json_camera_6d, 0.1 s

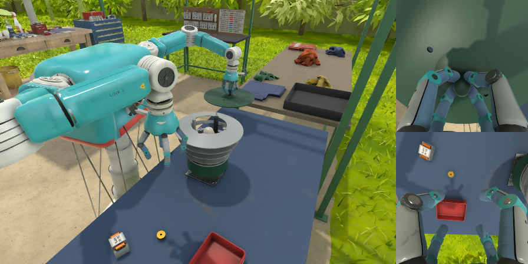R -89 55 592, -1 85 53, 96 -14 24, 69, tips 0 -41 123, 41 0 123, 0 41 123, -41 0 123. L 180 -229 1277, -2 84 54, 85 30 -44, 16, tips 0 13 121, 13 0 121, 0 -15 122, -16 0 121. Base. Camera 679, 1 -84 -54
{"right": {"position": [-0.089, 0.055, 0.592], "rotation": [-0.275, -0.513, 0.813, 0.961, -0.142, 0.236], "gripper": 0.069, "thumb": [0.000, -0.041, 0.123], "index": [0.041, 0.000, 0.123], "middle": [0.000, 0.041, 0.123], "ring": [-0.041, 0.000, 0.123]}, "left": {"position": [0.180, -0.229, 1.277], "rotation": [0.529, -0.451, 0.719, 0.848, 0.300, -0.437], "gripper": 0.016, "thumb": [0.000, 0.013, 0.121], "index": [0.013, 0.000, 0.121], "middle": [0.000, -0.015, 0.122], "ring": [-0.016, 0.000, 0.121]}, "base": [0.000, 0.000, 0.000]}

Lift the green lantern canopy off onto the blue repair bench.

{"right": {"position": [-0.090, 0.055, 0.592], "rotation": [-0.275, -0.513, 0.813, 0.962, -0.142, 0.235], "gripper": 0.070, "thumb": [0.000, -0.041, 0.123], "index": [0.041, 0.000, 0.123], "middle": [0.000, 0.041, 0.123], "ring": [-0.042, 0.000, 0.123]}, "left": {"position": [0.188, -0.208, 1.323], "rotation": [0.530, -0.453, 0.717, 0.848, 0.298, -0.438], "gripper": 0.001, "thumb": [0.000, -0.019, 0.092], "index": [-0.029, -0.001, 0.075], "middle": [-0.001, 0.029, 0.072], "ring": [0.028, -0.001, 0.073]}, "base": [0.000, 0.000, 0.000]}
